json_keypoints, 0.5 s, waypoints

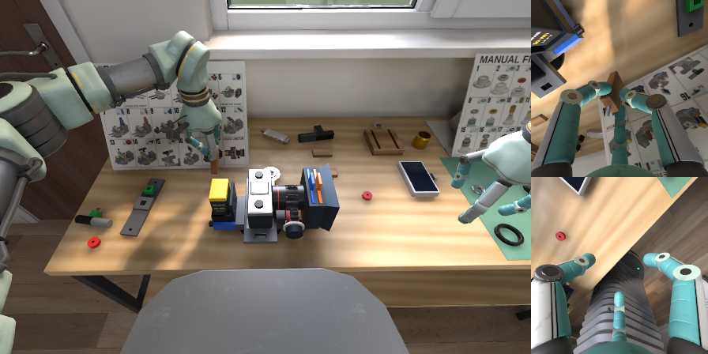R 355 -398 191, -1 0 -100, -98 -17 1, 78, tips 0 -47 147, 41 23 147, -41 24 146. L 582 140 120, 0 1 -100, -1 100 1, 23, tips 0 9 147, 22 -9 147, -23 -12 148. Base. Head -1 49. Camera 103 -3 567, 65 -1 -76, -2 -100 0
{"right": {"points": [356.6, -398.1, 311.0, 403.7, -389.6, 190.6, 307.1, -406.7, 191.5], "thumb": [0.0, -47.0, 146.7], "index": [40.5, 23.3, 146.6], "middle": [-41.0, 23.7, 146.4]}, "left": {"points": [582.1, 139.6, 239.6, 581.9, 161.8, 119.8, 582.3, 118.6, 119.5], "thumb": [0.0, 8.6, 146.8], "index": [21.9, -9.2, 146.7], "middle": [-23.4, -12.4, 148.4]}, "base": [0.0, 0.0, 0.000], "head": [-0.018, 0.860]}

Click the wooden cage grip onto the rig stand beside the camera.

{"right": {"points": [356.6, -398.3, 311.0, 403.7, -389.7, 190.6, 307.0, -406.9, 191.5], "index": [41.4, 23.4, 147.0], "middle": [-40.9, 23.9, 147.0]}, "left": {"points": [582.0, 139.8, 239.9, 581.9, 154.5, 120.0, 582.1, 126.3, 119.8], "thumb": [0.0, 7.8, 146.6], "index": [6.9, -10.2, 141.7], "middle": [-9.4, -10.4, 143.4]}, "base": [0.6, -0.6, 0.000]}
